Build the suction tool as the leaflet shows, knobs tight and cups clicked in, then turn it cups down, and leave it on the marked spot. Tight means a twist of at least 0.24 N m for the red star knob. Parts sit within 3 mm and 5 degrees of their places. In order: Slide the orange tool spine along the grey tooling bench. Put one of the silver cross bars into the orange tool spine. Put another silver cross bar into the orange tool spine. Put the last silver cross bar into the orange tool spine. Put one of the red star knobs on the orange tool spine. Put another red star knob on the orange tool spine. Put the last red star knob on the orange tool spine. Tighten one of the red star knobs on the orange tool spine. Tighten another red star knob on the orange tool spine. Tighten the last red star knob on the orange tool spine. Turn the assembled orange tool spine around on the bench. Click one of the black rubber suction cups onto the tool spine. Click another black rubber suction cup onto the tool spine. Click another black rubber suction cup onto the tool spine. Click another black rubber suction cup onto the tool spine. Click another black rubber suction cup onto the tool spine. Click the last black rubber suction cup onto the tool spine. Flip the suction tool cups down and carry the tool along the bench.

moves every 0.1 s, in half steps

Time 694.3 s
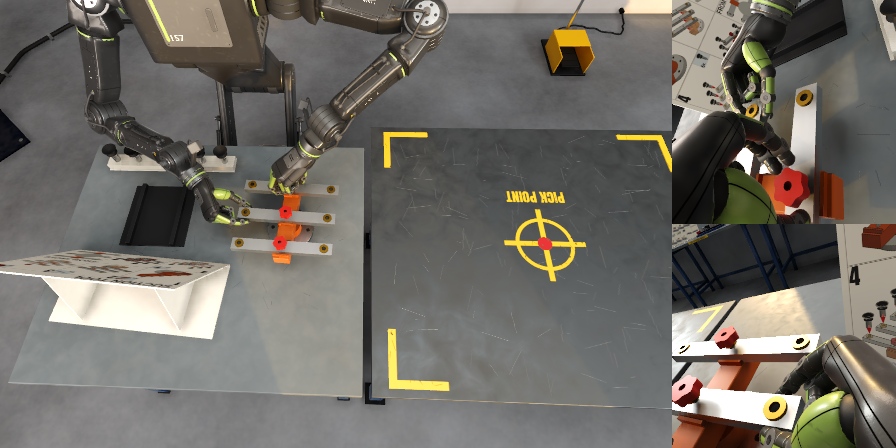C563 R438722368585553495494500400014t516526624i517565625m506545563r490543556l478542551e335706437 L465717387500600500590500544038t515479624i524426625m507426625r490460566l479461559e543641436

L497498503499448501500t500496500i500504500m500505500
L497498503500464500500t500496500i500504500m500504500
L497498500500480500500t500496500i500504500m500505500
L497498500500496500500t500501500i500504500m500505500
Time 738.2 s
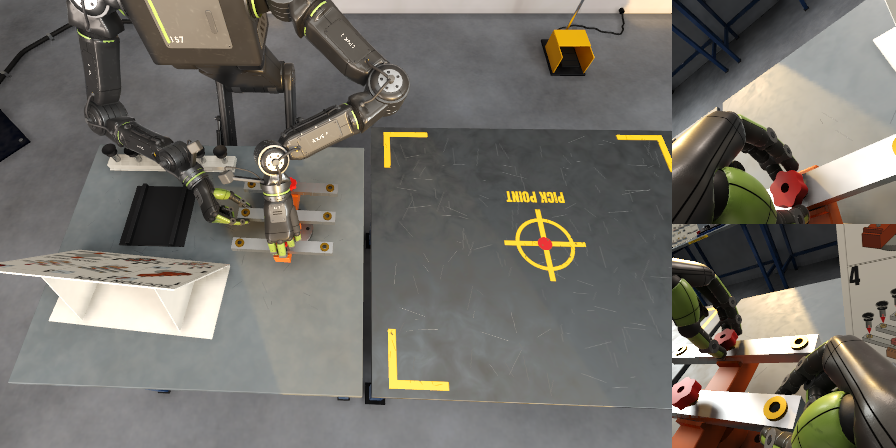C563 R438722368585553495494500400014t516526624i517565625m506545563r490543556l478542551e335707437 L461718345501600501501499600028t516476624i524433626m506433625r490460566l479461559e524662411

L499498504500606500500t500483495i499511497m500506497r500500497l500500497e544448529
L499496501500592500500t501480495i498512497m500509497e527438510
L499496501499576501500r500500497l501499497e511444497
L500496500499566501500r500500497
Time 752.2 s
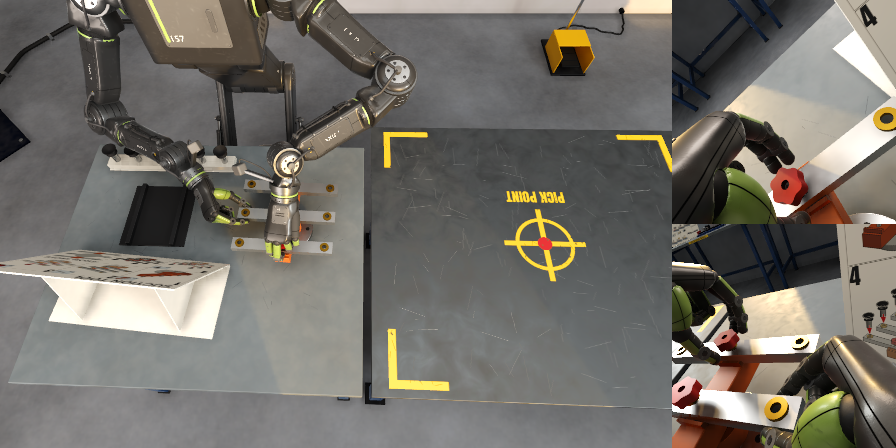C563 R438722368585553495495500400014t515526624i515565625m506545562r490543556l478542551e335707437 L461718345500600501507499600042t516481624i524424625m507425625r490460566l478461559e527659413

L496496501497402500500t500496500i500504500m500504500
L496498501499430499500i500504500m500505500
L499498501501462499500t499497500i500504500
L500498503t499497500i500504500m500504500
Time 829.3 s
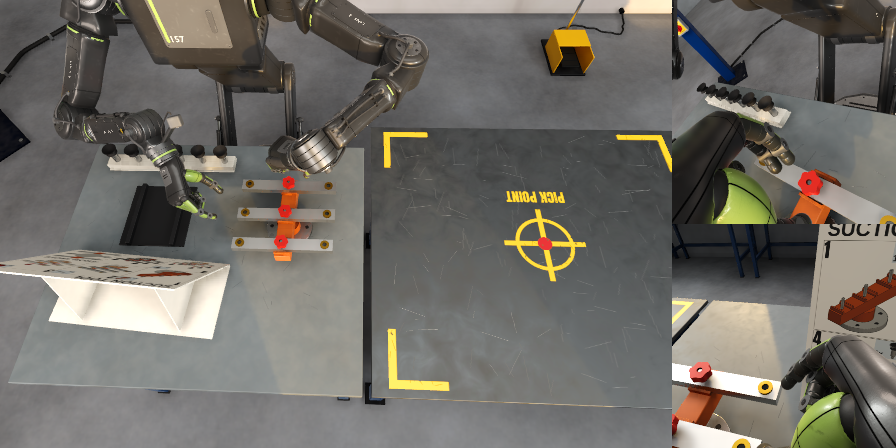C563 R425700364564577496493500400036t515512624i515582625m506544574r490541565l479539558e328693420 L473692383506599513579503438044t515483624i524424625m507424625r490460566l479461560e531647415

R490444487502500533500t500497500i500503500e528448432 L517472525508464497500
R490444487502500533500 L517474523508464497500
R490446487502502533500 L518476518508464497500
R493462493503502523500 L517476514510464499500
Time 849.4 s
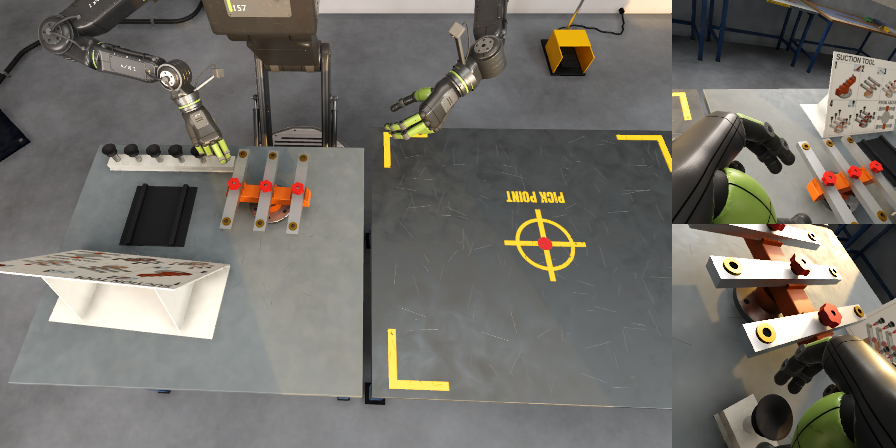C563 R414724420500600500554500416053t515513624i524581625m506581625r490541566l478539560e326664462 L527671399420557518521499598044t515483624i524424625m507424625r490460566l479461560e582636487

R497524508
R499510504
hold
hold
Rt500506500i500495500m500495500
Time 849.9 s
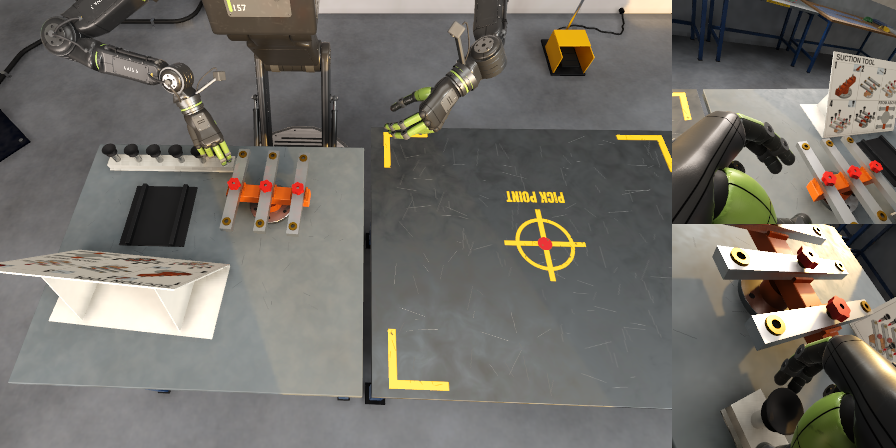C563 R414727421500600500554500416053t515513624i524581625m506581625r490541566l478539560e326666463 L527671399420557518521499598044t515483624i524424625m507424625r490460566l479461560e582636487

hold
Ri500495500m500495500
Rt500504500i500495500m500495500
Rt500504500i500495500m500495500
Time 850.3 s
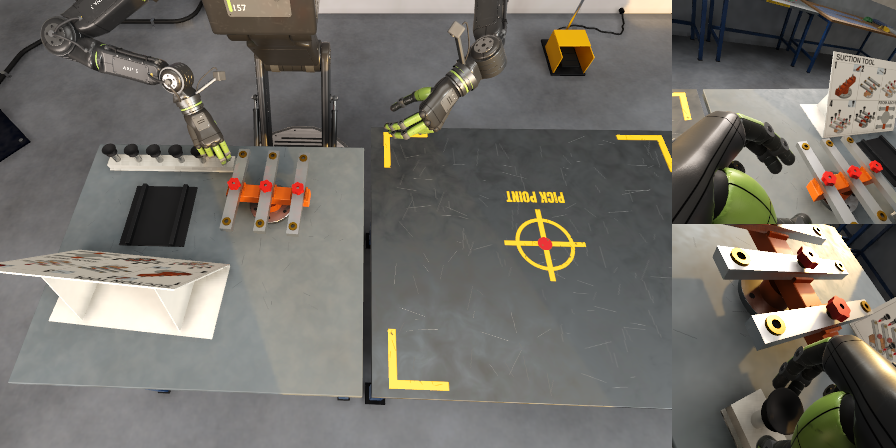C563 R414727421500600500554500416041t515519624i524575625m506575625r490541566l478539560e326666463 L527671399420557518521499598044t515483624i524424625m507424625r490460566l479461560e582636487

Ri500495500m500496500
Rt500504500i500495500m500496500
Rt500504500i500495500m500496500
Rt500504500i500494500m500496500
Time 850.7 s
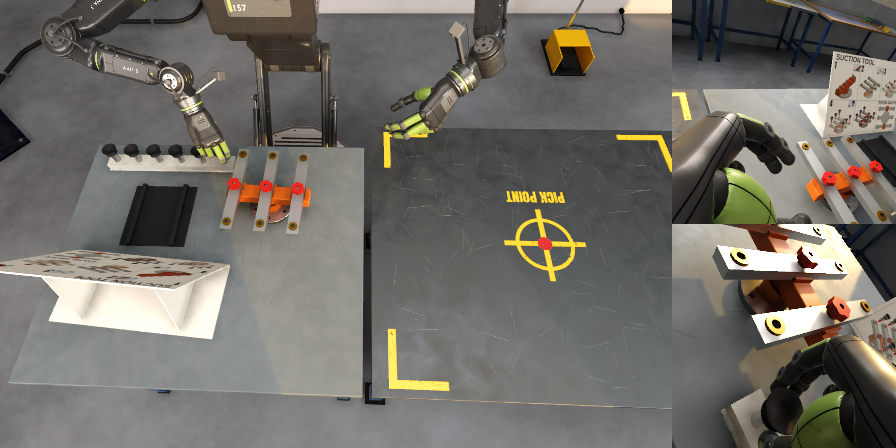C563 R414727421500600500554500416031t515523624i524568626m506570625r490541566l478539560e326666463 L527671399420557518521499598044t515483624i524424625m507424625r490460566l479461560e582636487

Rt500504500i500494500m500496500
Rt500505500i500499500m500496500
Rt499500500m500496501
Rt500501499i499497499m501500500
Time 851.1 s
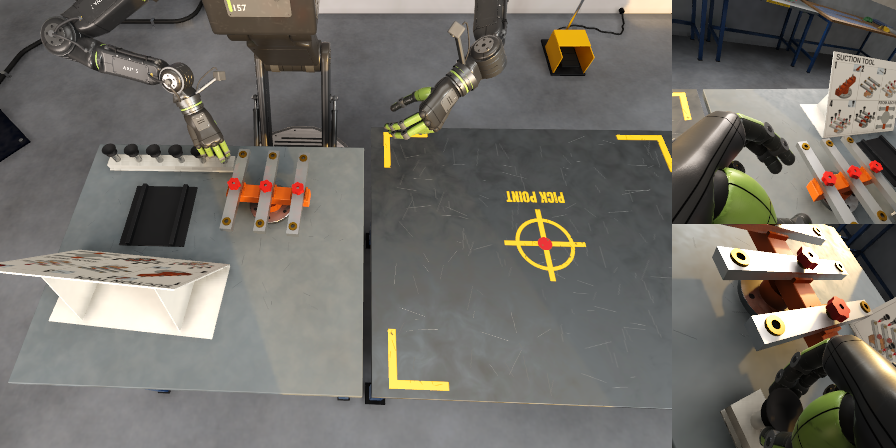C563 R414727421500600500554500416026t515526625i524567626m506566626r490541566l478539560e326666463 L527671399420557518521499598044t515483624i524424625m507424625r490460566l479461560e582636487

Rt500508498i499492498m500497498r500500499l501500499
Rt501516496i499490498m500495497r500500497l501500497
Rm500494498
Rr500500497l501500497
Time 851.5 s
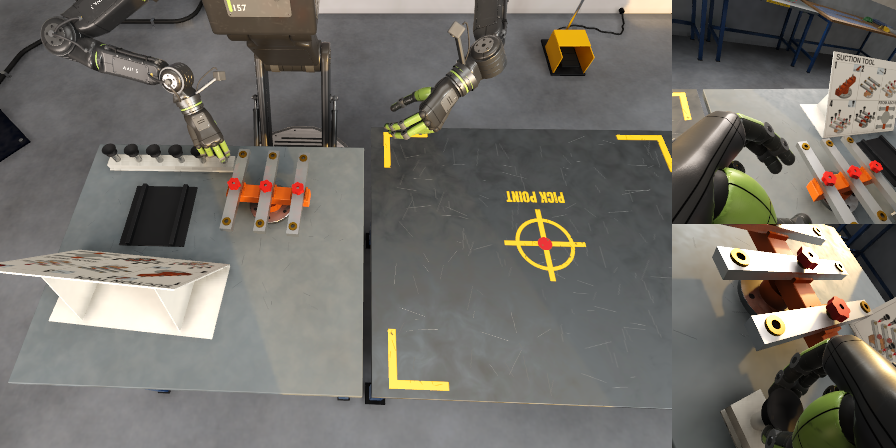C563 R414727421500600500554500416022t515528624i524564626m506565625r490540564l479539557e326666463 L527671399420557518521499598044t515483624i524424625m507424625r490460566l479461560e582636487

R499496501r500500497l501500497
R499488499t502514496i498491497m499494497
R500464486m499493497r500500497l500500498
R503438472i498490497r500501497l500500498e500470475
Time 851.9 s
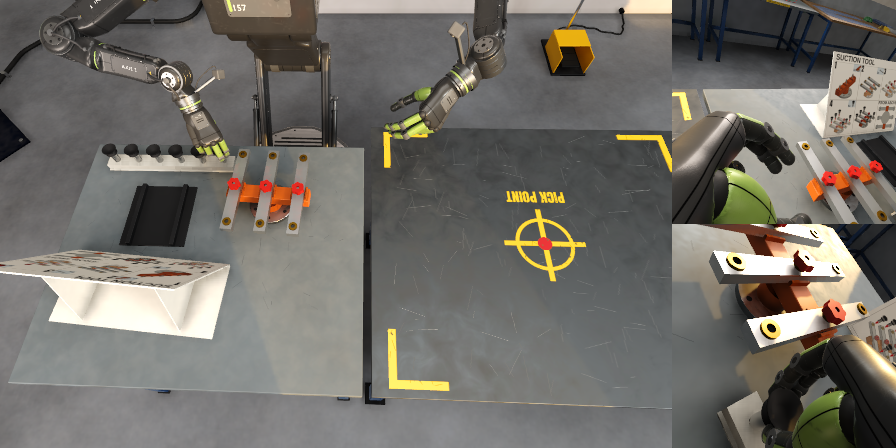C563 R414723420500600500554500416022t515528624i524564625m506565624r490540561l479539554e326664462 L527671399420557518521499598044t515483624i524424625m507424625r490460566l479461560e582636487

R508416460499502499500t502515496e508464463
R518406459500506500500t502516496r500501497l500501498e517468452
R539406466500512500500e538476431
R561414470497518500500t502517495i499490497r500501498
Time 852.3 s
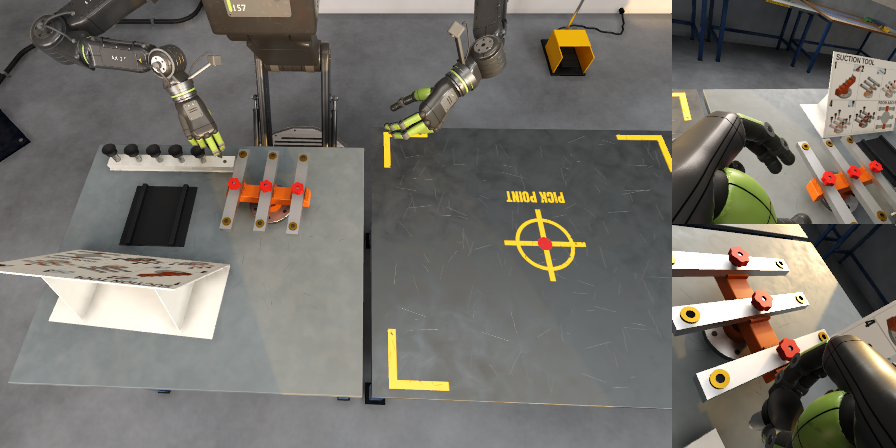C563 R419705411500600500550500413021t515528624i524564625m506565624r490541557l479540552e330658451 L527671399420557518521499598044t515483624i524424625m507424625r490460566l479461560e582636487

R569432459496522501500i498489497m500493497l500501499
R570450443497524500500t503518495m500492497r500501499
R573464432497524500500r499501499l500501500
R573472426497522500500l500501500
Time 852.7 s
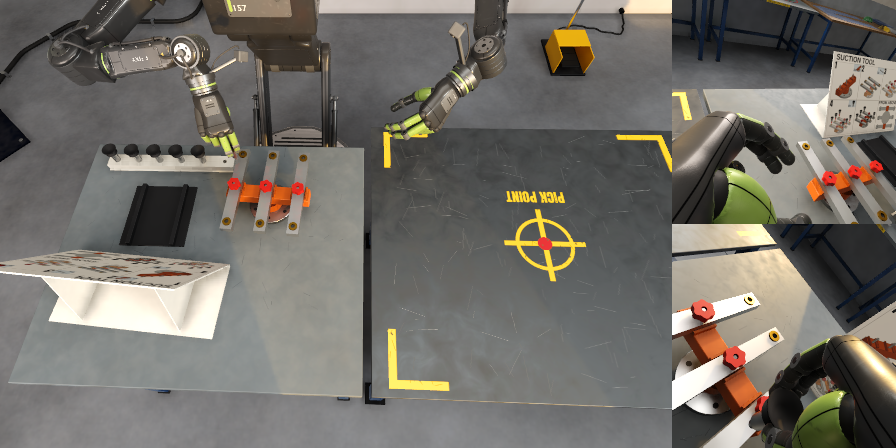C563 R432694401500600498536499407021t515529624i524564626m506565624r490542556l478541551e349657432 L527671399420557518521499598044t515483624i524424625m507424625r490460566l479461560e582636487

R572480425497522500500e597484442
R572488425496524501500
R573498423494524500500
R572506422494522500500
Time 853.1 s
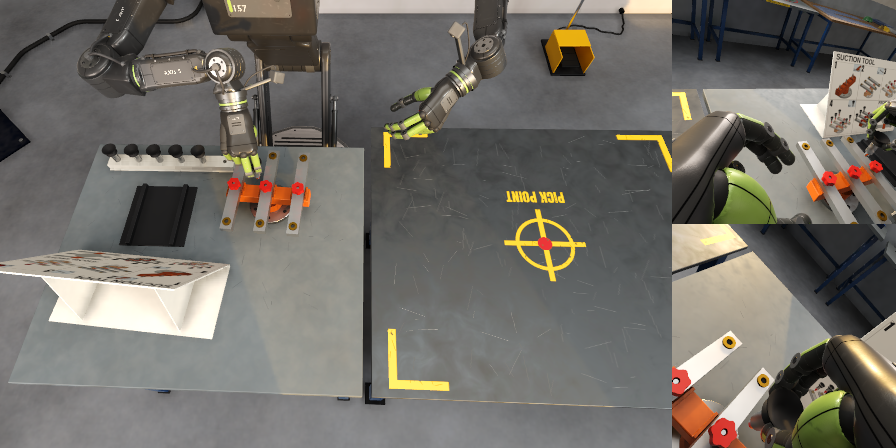C563 R451691382498600497517498402021t516529624i524564626m506564624r489543556l478542551e371655420 L527671399420557518521499598044t515483624i524424625m507424625r490460566l479461560e582636488

R572512422494522500500
R570518423496522499500
R565528429496520499500e602496494
R553536440494518500500e589482498
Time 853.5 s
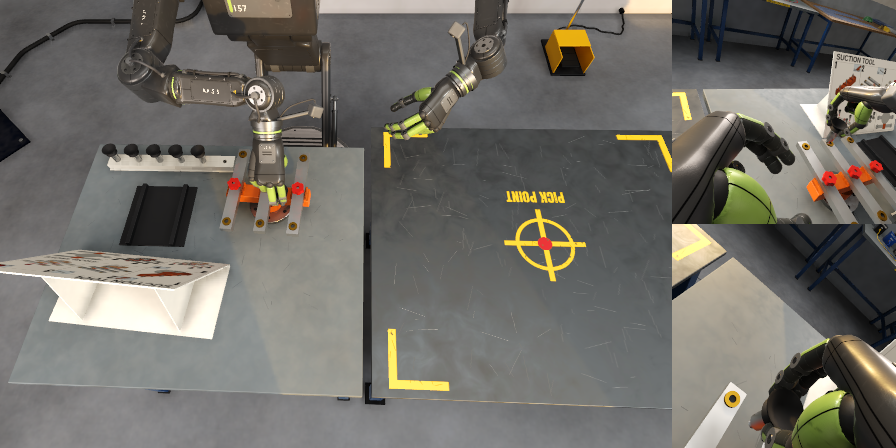C563 R465695367497600496503497400021t516529624i524564626m506564624r489543556l478542551e394654417 L527671399420557518521499598044t515483624i524424625m507424625r490460566l479461560e582636488

R530538465e559490500
R507536487497504500500
R496524499t501517495
hold
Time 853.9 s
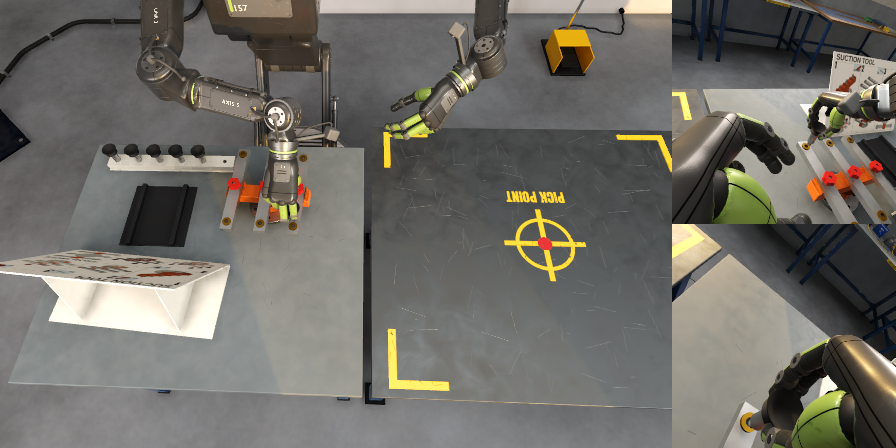C563 R471703360496600495496495400021t516529624i524564626m506564624r489543556l478542551e401654418 L527671399420557518521499598044t515483624i524424625m507424625r490460566l479461560e582636488

hold
hold
R499500501
R499502499500500497500
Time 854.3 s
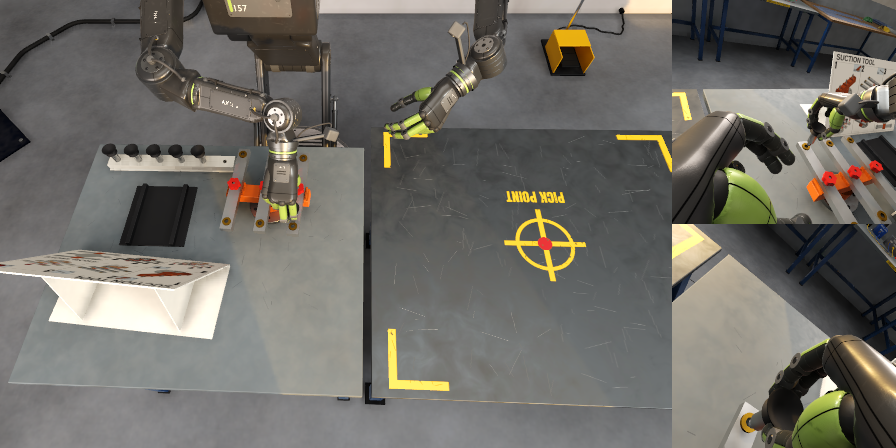C563 R471703360496600495496495400021t515529624i524564626m506564624r489543556l478542551e401654418 L527671399420557518521499598044t515483624i524424625m507424625r490460566l479461560e582636488

R497504497500500494500
R496504496
R494504497
R496504499
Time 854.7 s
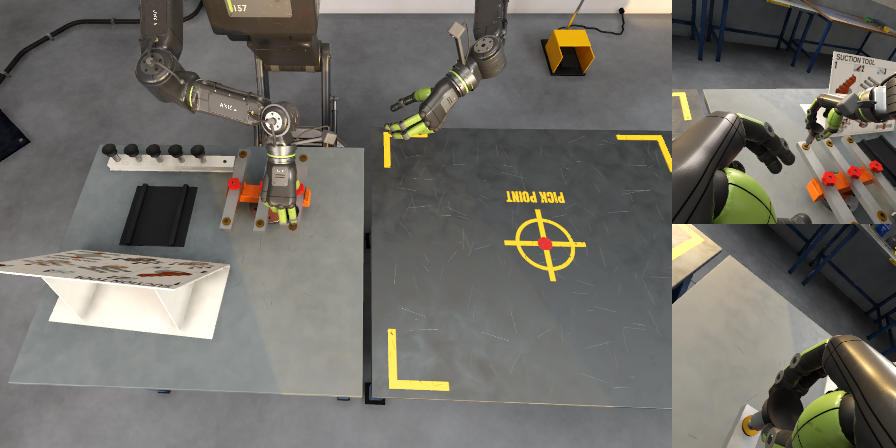C563 R471705359499600495496495400021t515529624i524564626m506564624r489543556l478542551e401655418 L527671399420557518521499598044t515483624i524424625m507424625r490460566l479461560e582636488

R494506500
R496506501
R499506501
R499506501
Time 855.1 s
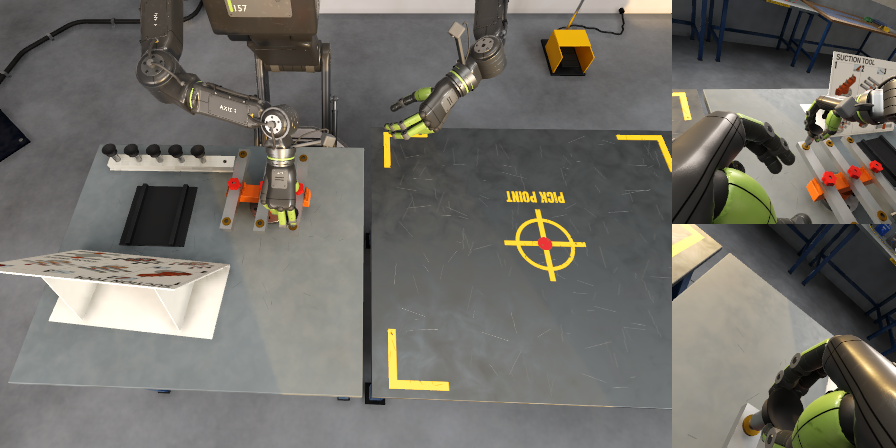C563 R471707359499600495496495400021t515529624i524564626m506564624r489543556l478542551e400656418 L527671399420557518521499598044t515483624i524424625m507424625r490460566l479461560e582636488

R499508504
R497510503
R499508501
R499508501
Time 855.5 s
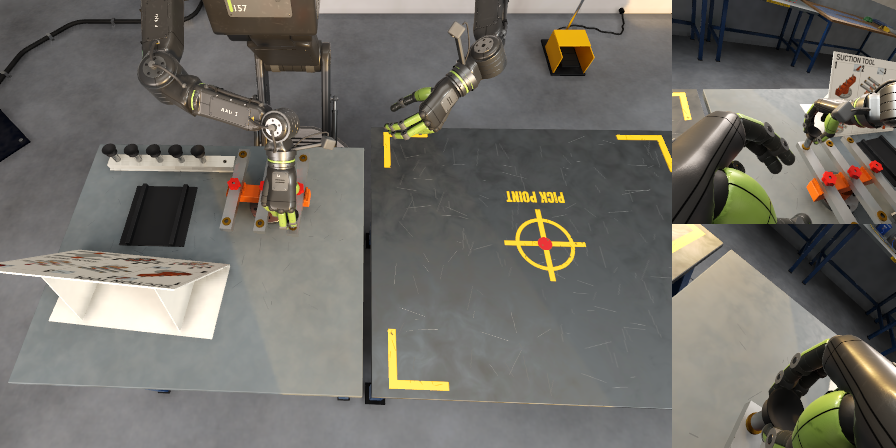C563 R471709359499600495496495400021t515529624i524564626m506564624r489543556l478542551e401657418 L527671399420557518521499598044t515483624i524424625m507424625r490460566l479461560e582636488

R500506503
hold
R499502504
hold
hold
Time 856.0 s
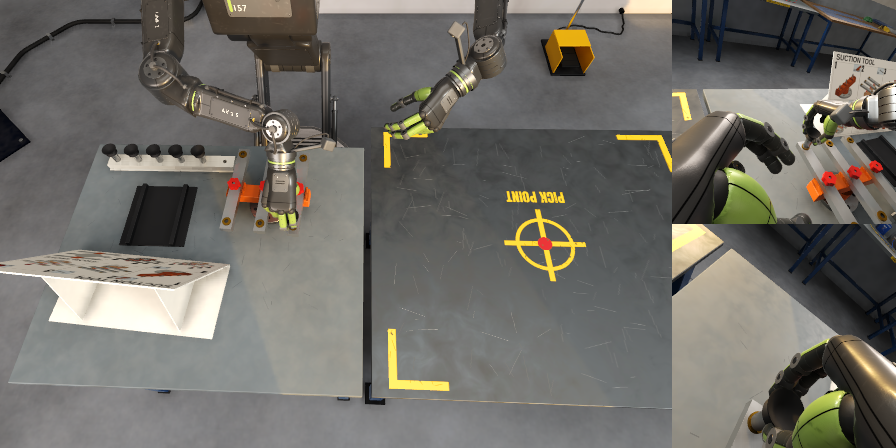C563 R470710359499600495496495400021t515529624i524564626m506565624r489543556l478542551e401658418 L527671399420557518521499598044t515483624i524424625m507424625r490460566l479461560e582636488

R499498501
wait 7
Rt501512497i499492498m500494498
Rt500503499i500498499m500498499
Rt500499500i500501500m500501500
Rt500497500i500503500m500503500
Rt500495500i500506500m500506500r500500501
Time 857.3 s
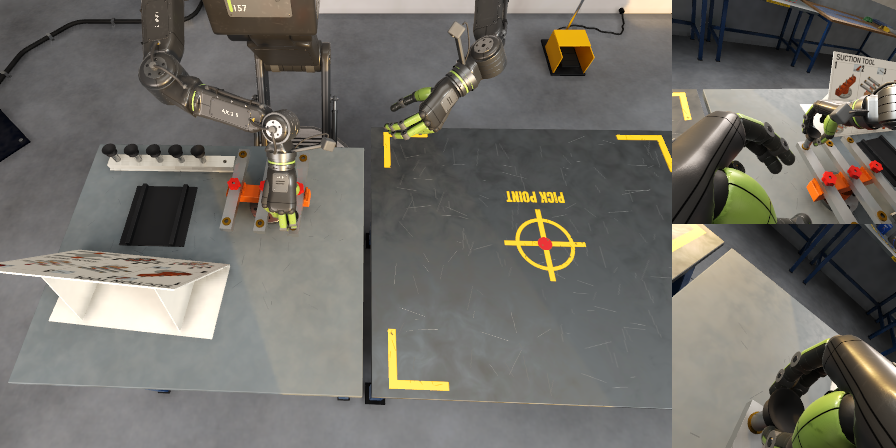C563 R471710359499600495496495400025t515527624i524566626m506566625r489543556l478542551e401658418 L527671399420557518521499598044t515483624i524424625m507424625r490460566l479461560e582636488

Rt500482500i500519499m500518500r500498503l500499501
Rt500485500i500516499m500517500r500498506l501498505
R496496501t500490500i500510500m500510500r500499504l500499504
Rl501499503
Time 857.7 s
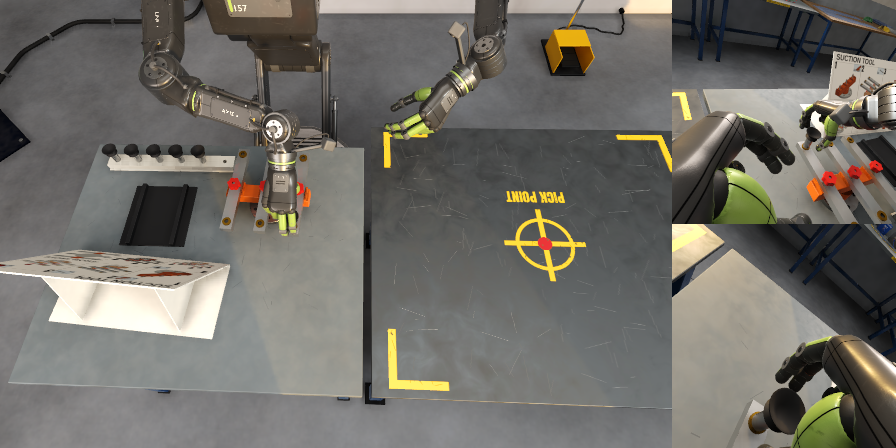C563 R471710359499600495496495400057t514511624i524583625m506583625r490541561l478540555e401658418 L527671399420557518521499598044t515483624i524424625m507424625r490460566l479461560e582636488

Rr500500502l501499504
Ri500499500l501499504
Rr500500502
R497492503r500500502
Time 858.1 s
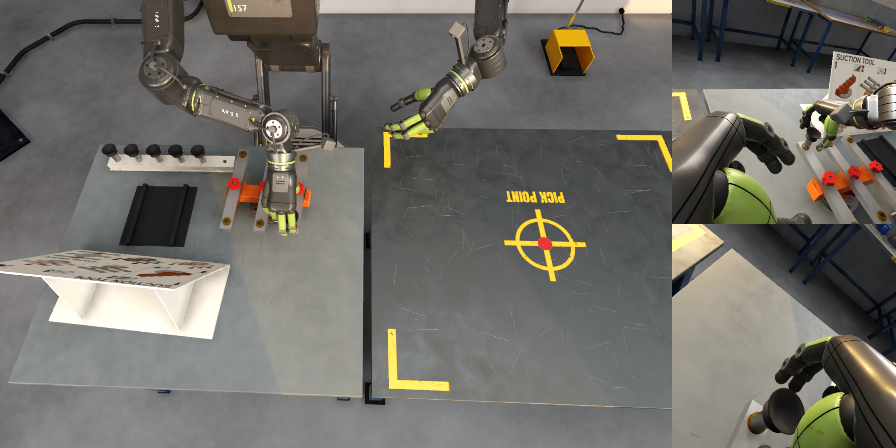C563 R471710359499600495496495400057t515511624i524582625m506583625r490541563l479539559e401658418 L527671399420557518521499598044t515483624i524424625m507424625r490460566l479461560e582636488

R499474504r500500502
R493454507503500497500r500500502
R469444517511498494500e462468490
R439446530521498490500t501502500i500499500e429470492
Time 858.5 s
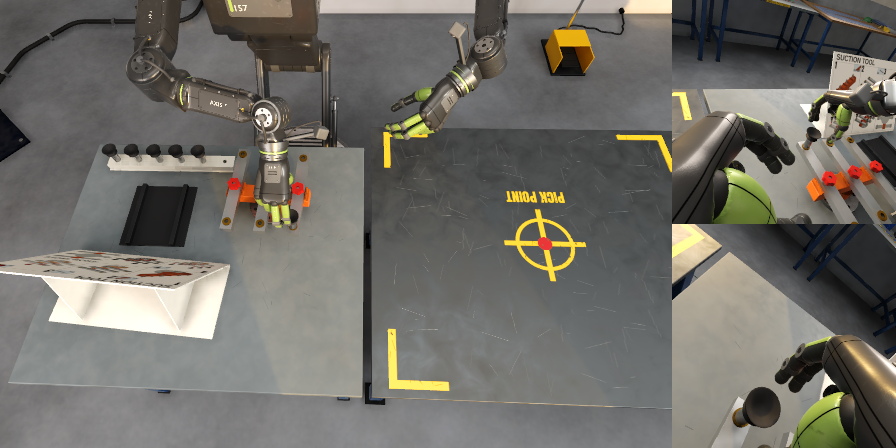C563 R466701361502600500496500400057t515511624i524582625m506583625r490541565l479539559e396654417 L528671399420557518521499598044t515483624i524424625m507424625r490460566l479461560e582636488

R414456539527498487500t500501500m500499500e404482500
R403472547530496484500
R403488556525492486500
R407500563518488490500
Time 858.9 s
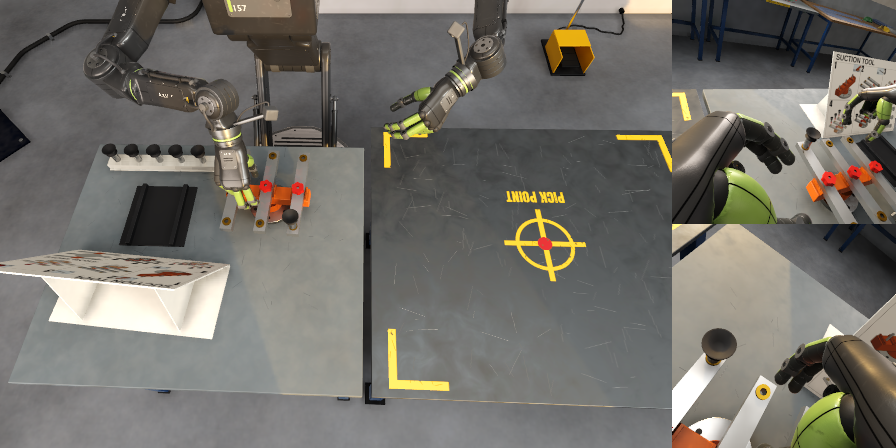C563 R447696372511598519501519402055t515512624i524581625m506582625r490541566l479539559e373653420 L527671399420557518521499598044t515483624i524424625m507424625r490460566l479461560e582636488

R410510568510484496500
R413516574504480499500
R417524578497476500500e400510558
R421530580493474501500
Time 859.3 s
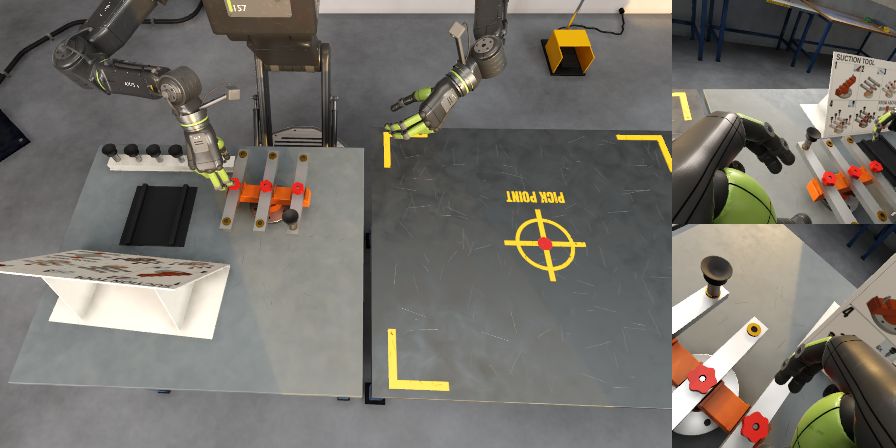C563 R428700388509598520517518403055t515512624i524581625m506582625r490541566l479539559e351656430 L527671399420557518521499598044t515483624i524424625m507424625r490460566l479461560e582636488

R425534581492474503500
R427536580489474503500
R427536580486472503500
R428538581484472504500
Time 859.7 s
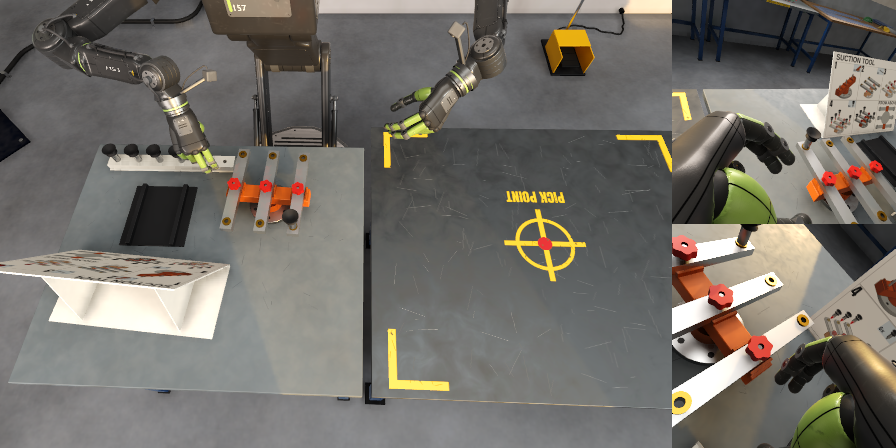C563 R414707402504599512534510406055t515512624i524581625m506582625r490541566l479539559e332658449 L527671399420557518521499598044t515483624i524424625m507424625r490460566l479461560e582636487

R428540578484472504500
R428538572486472503500
R442528564489478503500
R459518553493484501500
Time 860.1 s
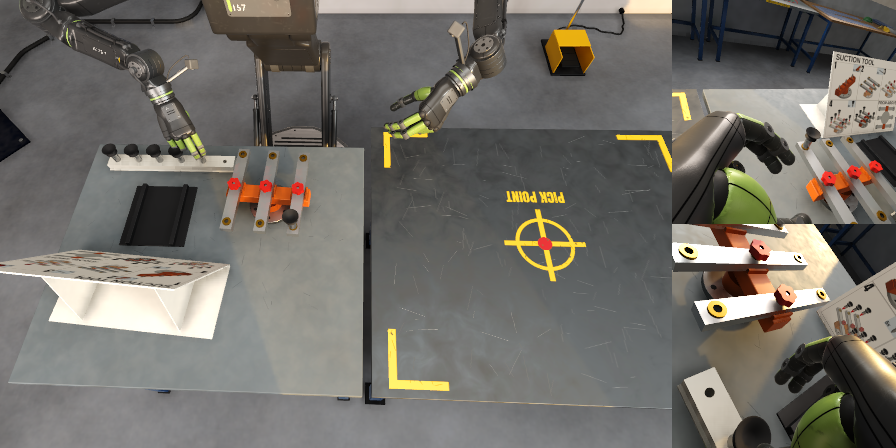C563 R399715419500600501552500415055t515512624i524581625m506582625r490541566l479539559e319654472 L527671399420557518521499598044t515483624i524424625m507424625r490460566l479461560e582636487

R480508528496492501500
R494502509
hold
hold
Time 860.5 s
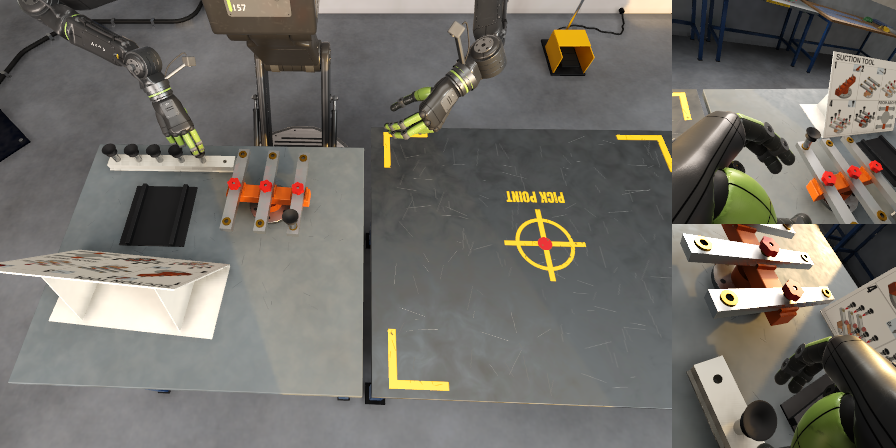C563 R398715421500600500554500416055t515512624i524581625m506582625r490541566l479539559e317652477 L527671399420557518521499598044t515483624i524424625m507424625r490460566l479461560e582636487

hold
R497500500
R494510492
R494522486
R499532499
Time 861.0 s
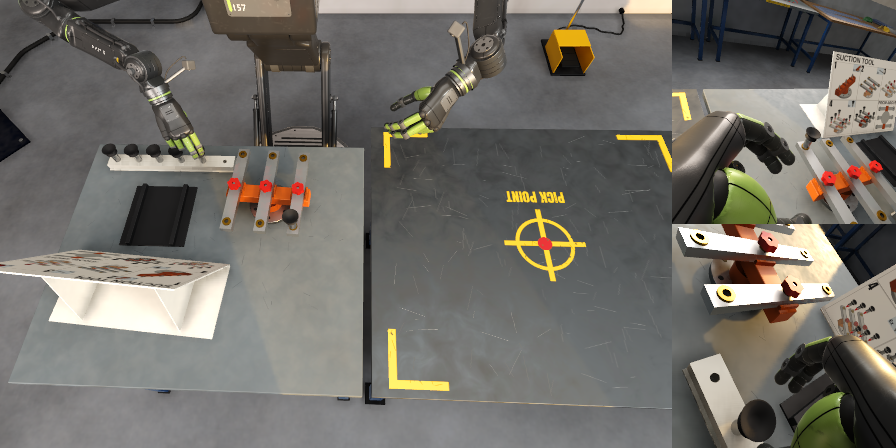C563 R397717420500600500554500416055t515512624i524581625m506582625r490541566l479539559e318653476 L527671399420557518521499598044t515483624i524424625m507424625r490460566l479461560e582636487

R503540514
R500538514
R499530507
R499516501
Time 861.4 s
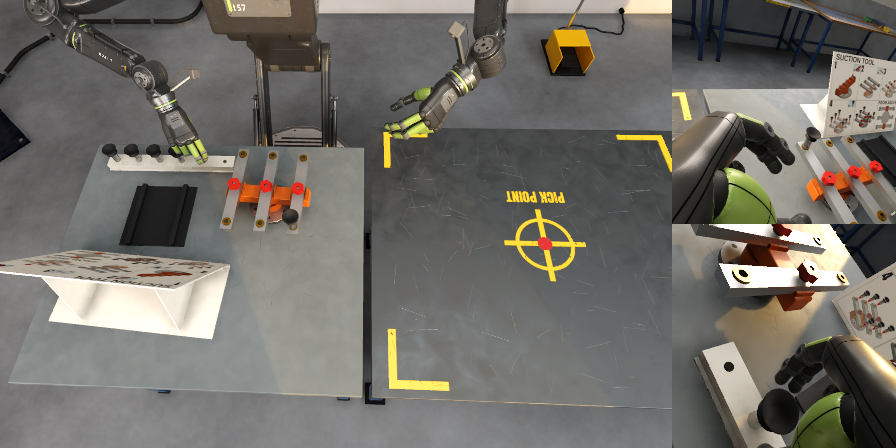C563 R397726422500600500554500416055t515512624i524581625m506582625r490541566l479539559e318656476 L527671399420557518521499598044t515483624i524424625m507424625r490460566l479461560e582636487

hold
hold
hold
Rt500505500i500495500m500495500
hold
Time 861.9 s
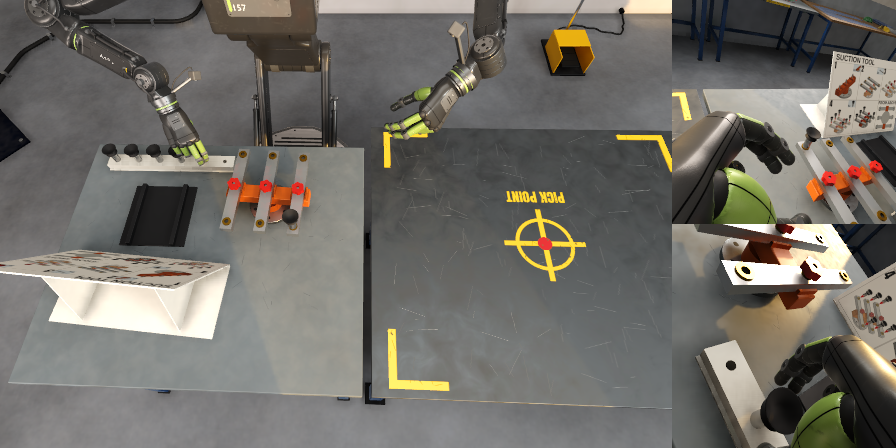C563 R397727421500600500554500416050t515514624i524579625m506580625r490541566l479539559e318656476 L527671399420557518521499598044t515483624i524424625m507424625r490460566l479461560e582636487

Rt500505500i500495500
Rt500504500i500495500m500496500
Rt500504500i500495500m500496500
Ri500495500m500496500
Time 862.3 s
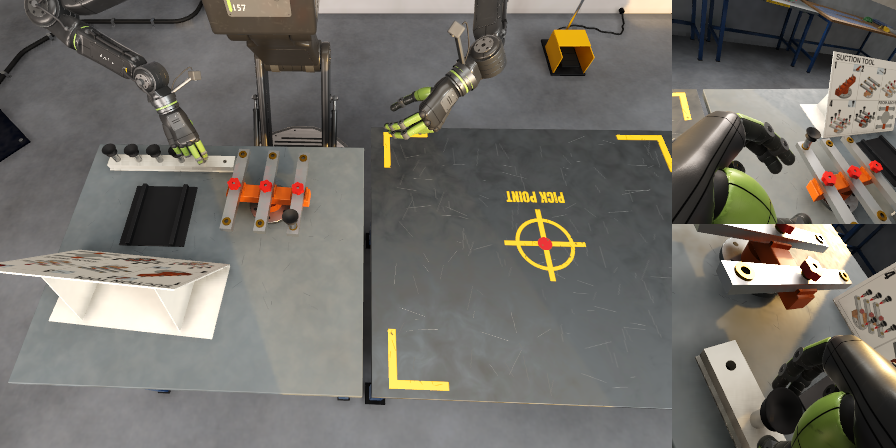C563 R397727421500600500554500416039t515519624i524573625m506574625r490541566l479539559e318656476 L527671399420557518521499598044t515483624i524424625m507424625r490460566l479461560e582636487

Rt500503500i500495500m500496500
Rt500503500i500495500m500496500
Rt500503500i500495500m500496500
Rt500503500i500495500m501496500
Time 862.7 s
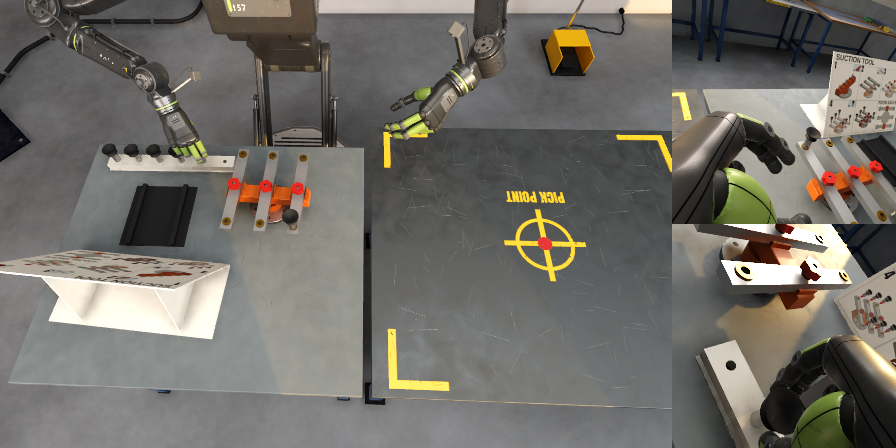C563 R397727421500600500554500416031t515523624i524567625m506570625r490541566l479539559e318656476 L527671399420557518521499598044t515483624i524424625m507424625r490460566l479461560e582636487

Rt500503500i500495500m501496500
Rt500503501i500501500m500496501
R499500501t500499501i500501500m500496501
Rt500498500m500495500
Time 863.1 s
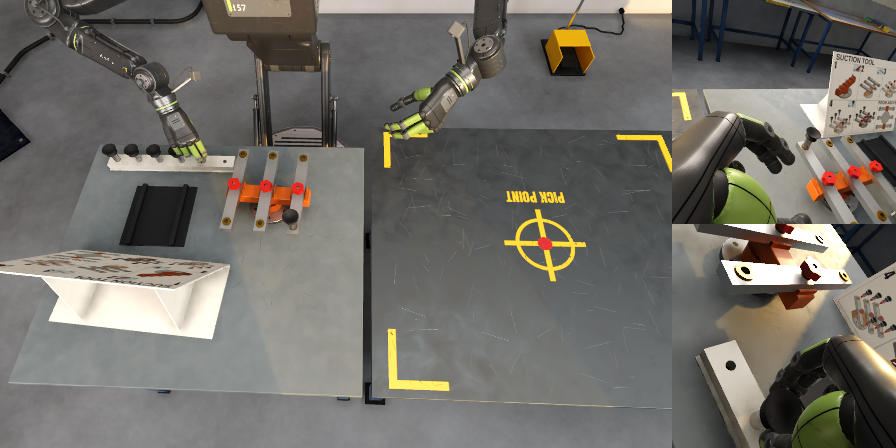C563 R397727421500600500554500416028t515523625i524566626m506565626r490541566l479539559e318656476 L527671399420557518521499598044t515483624i524424625m507424625r490460566l479461560e582636487

Rt500503499i500498499m500499499
Rt501510498i499495499m500497498r500500499l500500499
Rr500500497l500501498
Rt500509498i499496499m500495498l501500497
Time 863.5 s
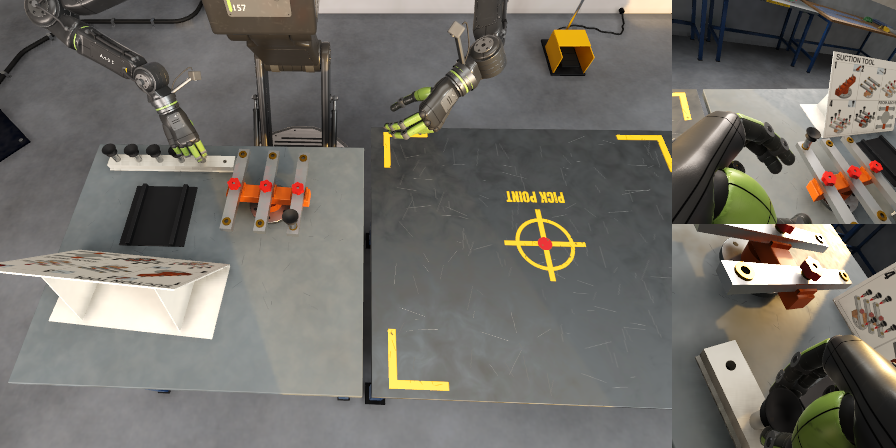C563 R397727421500600500554500416024t515526624i524565625m507565625r490541564l478539558e318656476 L527671399420557518521499598044t515483624i524424625m507424625r490460566l479461560e582636487

R499496501i499495498r500500497l501501497
R499494501t500509498i499494498m499494498r500500497
R499478496t500510498i499493499l500500498
R496452487t501511498m499493498r500501497l500500498
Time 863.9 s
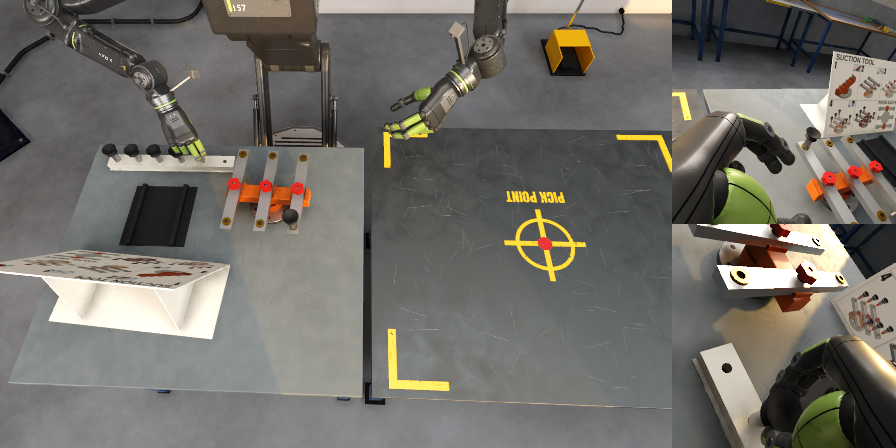C563 R397724420500600500554500416023t515527624i523564625m506564625r490541561l479540555e318656476 L527671399420557518521499598044t515483624i524424625m507424625r490460566l479461560e582636487

R498430476t501512497i499493498l500501498e497472489
R505416463t501513497i499492498r500501497l500501498e503474475
R531422460i499493498l500501498e512490450
R565444466500502497500t501512497r500501498l500501498
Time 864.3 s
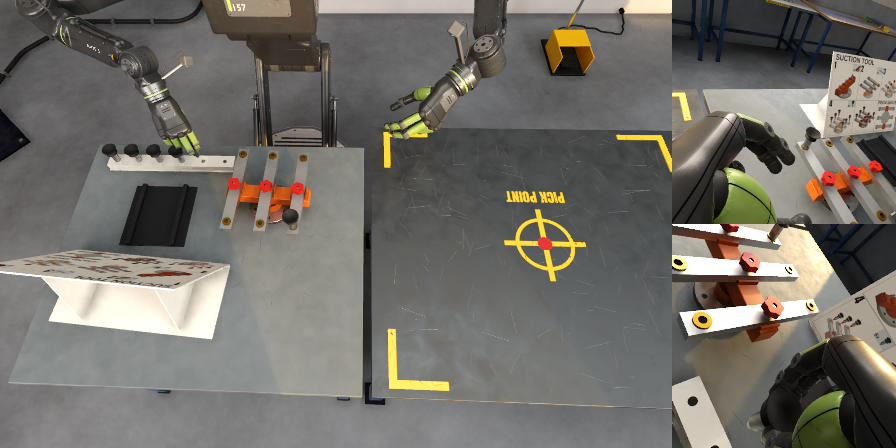C563 R402708413500600500554500416022t515527624i523564625m506563625r490542557l478541552e319651471 L527671399420557518521499598044t515483624i524424625m507424625r490460566l479461560e582636487

R590464477499504499500r500501498
R600478490
R605484502497502500500
R605484511497504500500
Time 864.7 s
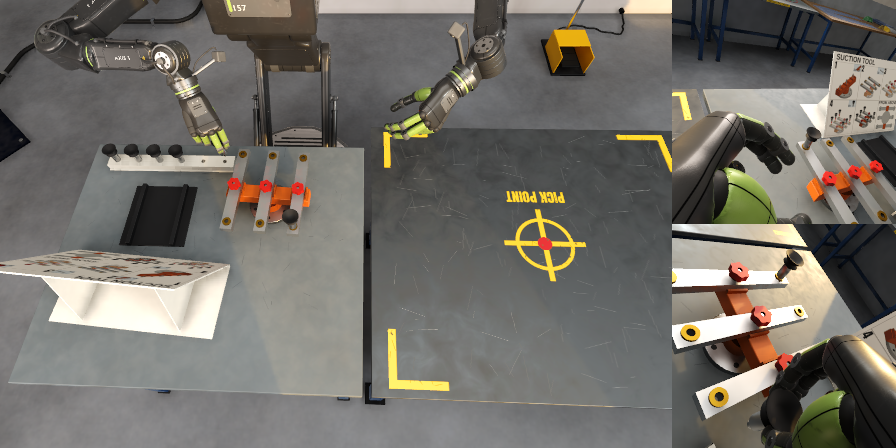C563 R424703411500600499552499414022t515527624i523564625m506563625r490543556l478542551e332659449 L527671398420557518521499598044t515483624i524424625m507424625r490460566l479461560e582636487

R602480522497504500500e592526410
R598478529496504499500t501513497e600518419
R599480522i499492498e609516427
R600484507499504499500t501515496i499491497m500493497r500501500e616512437
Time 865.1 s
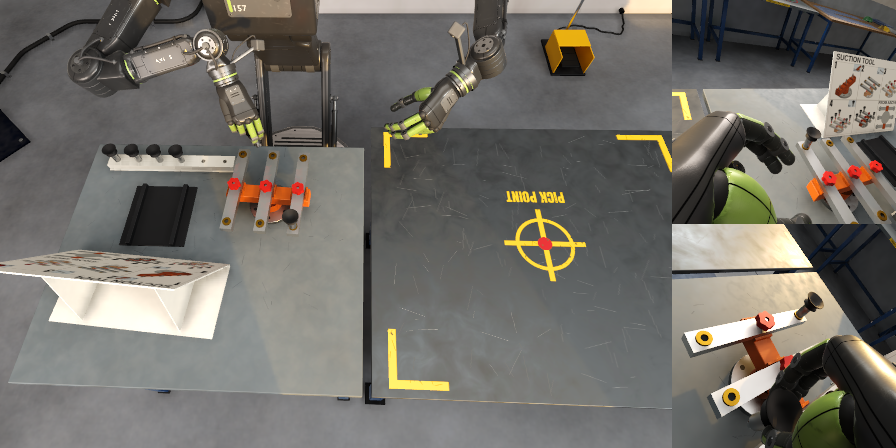C563 R446699415501600497549497413022t515527624i523564625m506563625r490543556l478542551e354664431 L527671399420557518521499598044t515483624i524424625m507424625r490460566l479461560e582636487

R602488494499504499500t500513497i499492498e616506449
R602490491497502500500t500512497i499493498m500494498
R599496491497502500500t501513497
R589504493497504497500t501515496i499492497m500493497
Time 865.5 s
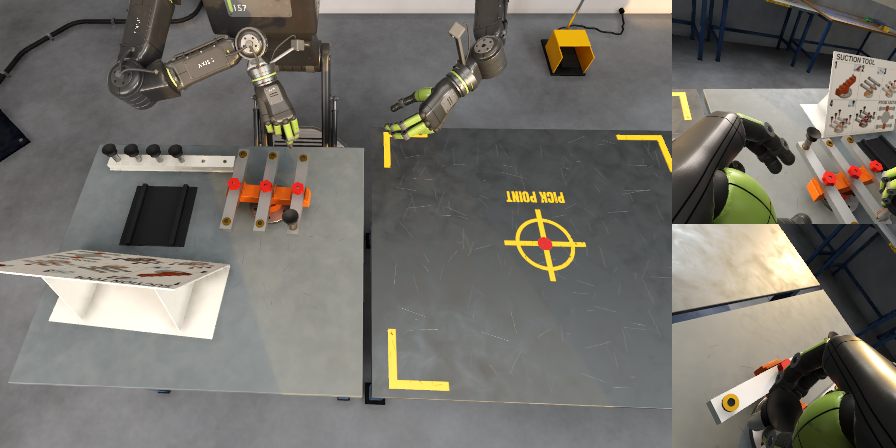C563 R469698413501600496547496412022t514527624i523564625m506564625r490543556l478542551e379665422 L527671399420557518521499598044t515483624i524424625m507424625r490460566l479461560e582636487

R564518495t501517495i499491497m500492496
R527532498499500499500t501518495i499490497m500491496
R503528500
R494512500t501514497i499492498m500493498
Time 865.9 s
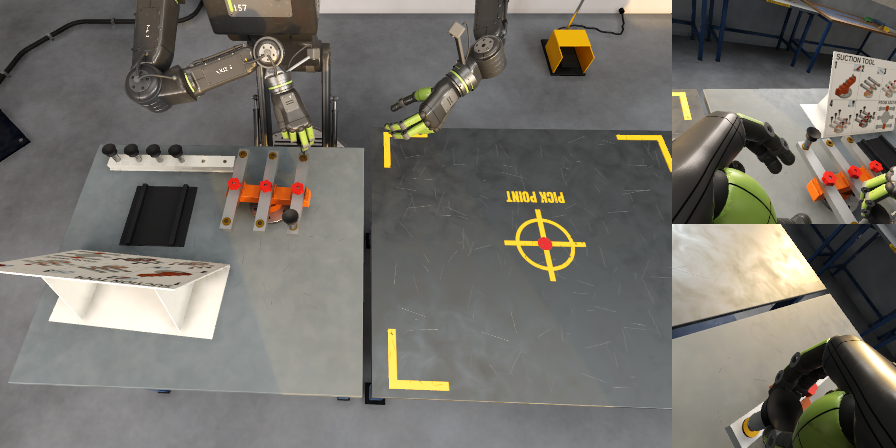C563 R475704412501600495546495412021t514528624i524564625m506563625r490543556l478542551e387669422 L527671399420557518521499598044t515483624i524424625m507424625r490460566l479461560e582636487

R497502503t501511498i499493498m500494498
hold
hold
R497498500499500501500t502512497
